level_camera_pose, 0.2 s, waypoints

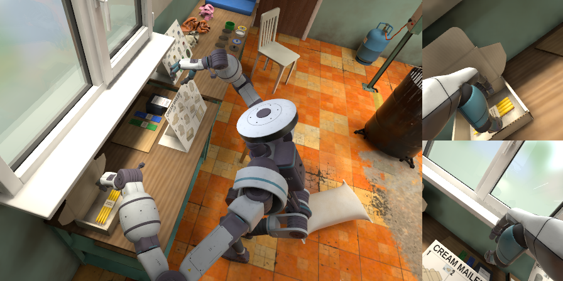R -52 933 1171, -42 91 4, -90 -42 9, 31, tips 22 32 153, 30 84 155, 6 84 155. L -307 1210 639, 0 100 1, 94 1 -34, 67, tips 21 -15 153, 30 -101 154, 6 -102 154. Base. Camera 1328, 10 77 63, 99 -13 0
R487733543458591504410458509031t500500500i500500500m500500500 L423802410500600501594501466067t500500500i500500500m500500500 B500500500

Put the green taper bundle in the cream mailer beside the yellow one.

L431802422500600501591500457067
